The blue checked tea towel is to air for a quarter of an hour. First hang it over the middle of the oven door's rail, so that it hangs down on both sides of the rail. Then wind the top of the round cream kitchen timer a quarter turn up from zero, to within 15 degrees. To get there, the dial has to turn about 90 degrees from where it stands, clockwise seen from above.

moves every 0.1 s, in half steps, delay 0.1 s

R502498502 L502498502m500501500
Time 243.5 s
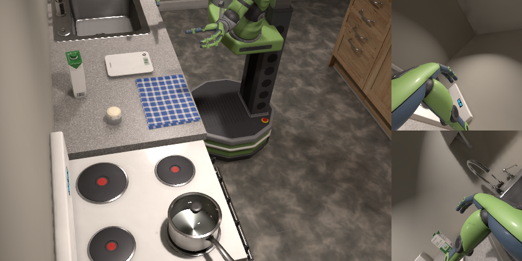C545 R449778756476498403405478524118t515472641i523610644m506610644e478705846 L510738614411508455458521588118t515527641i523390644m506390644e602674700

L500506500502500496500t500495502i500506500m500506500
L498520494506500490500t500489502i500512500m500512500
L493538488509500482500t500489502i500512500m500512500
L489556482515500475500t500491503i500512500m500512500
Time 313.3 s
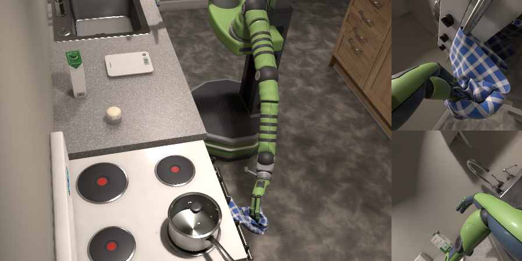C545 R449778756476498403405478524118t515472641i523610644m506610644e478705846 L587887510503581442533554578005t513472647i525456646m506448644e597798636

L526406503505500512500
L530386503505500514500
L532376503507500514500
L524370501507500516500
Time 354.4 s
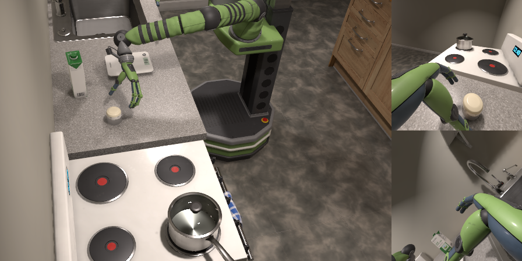C545 R449778756476498403405478524118t515472641i523610644m506610644e478705846 L437803591469584456423504563110t515522643i523396644m506397644e526740656

L470540461t500490501i500511500m500512500
L472538463t500491499i500511500m500512500
L481534471i500512500m500512500
L485528481t500495499i500512500m500512500
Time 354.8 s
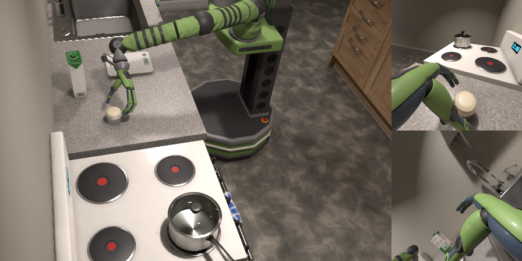C545 R449778756476498403405478524118t515472641i523610644m506610644e478705846 L431810584469585457423504563084t515510644i523410644m506411644e517752660

L494518490t500492499i500512500m500512500
Lt500489500i500512500m500512500
Lt500491501i500512500m500511500
Lt500501500i500501500m500499500
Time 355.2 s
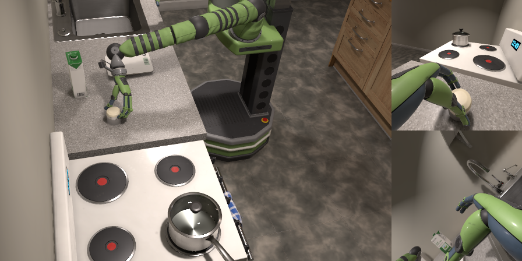C545 R449778756476498403405478524118t515472641i523610644m506610644e478705846 L430813582469584456423504563066t515505644i523424644m506424644e515756662

L502498502t500491502i499504498m500502498
Lt500482504i498510497m500505498
Lt501474504i498515496m500509497
Li499515496
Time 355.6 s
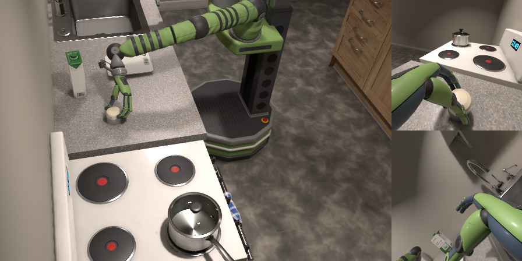C545 R449778756476498403405478524118t515472641i523610644m506610644e478705846 L430813582469584456423504563062t515502645i523425644m506425644e515756662

Li499517496m500510497
hold
L502498502
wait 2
L502502502
L502506502
L502510502
L502512502
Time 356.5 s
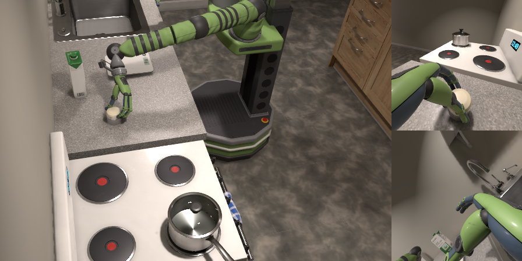C545 R449778756476498403405478524118t515472641i523610644m506610644e478705846 L430813582468584456423504563061t515501645i524425644m507425644e515756662

L502514500
L502516500
L502516500500502500500
L502516500502508500500
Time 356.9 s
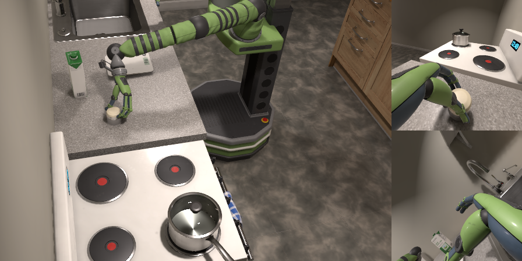C545 R449778756476498403405478524118t515472641i523610644m506610644e478705846 L430814582468584456423504563061t516501645i524425644m507425643e515756662

L504516498502516500500
L504518498502522498500
L504518498500526498500
L504516498500528500500t499476504i498516496m499509498
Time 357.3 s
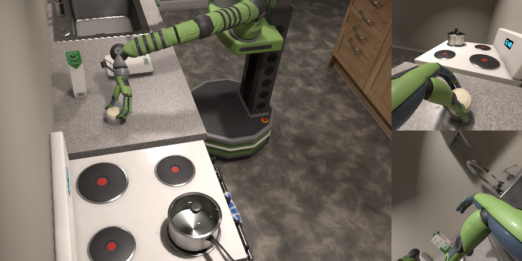C545 R449778756476498403405478524118t515472641i523610644m506610644e478705846 L430814582464584459429504570061t517502645i524425644m507425643e519753658

L504518498502530500500
L504518496502530500500
L504518496502530498500
L502518498502530498500
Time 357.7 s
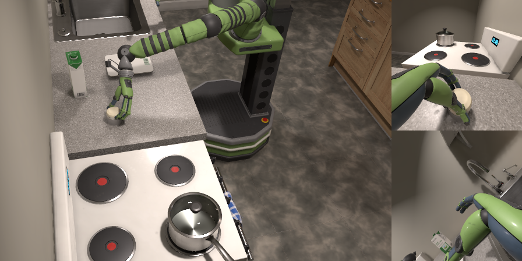C545 R449778756476498403405478524118t515472641i523610644m506610644e478705846 L430814582457584466443504582061t517501646i524425644m506425643e527748653

L502518498502530498500
L502518498500530500500
L502518496500530500500
L502518496500530500500
